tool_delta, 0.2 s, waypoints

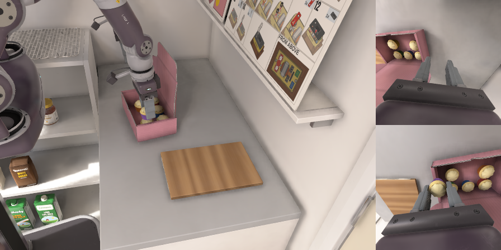R -103 571 775, 8 100 2, -40 2 92, 40. L -201 527 1050, 18 97 -15, -9 17 98, 39. Base. Camera 683, 2 63 78, 100 -4 0

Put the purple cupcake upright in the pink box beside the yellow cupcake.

R495557501499500498499 L500500500500500500500 B500500500
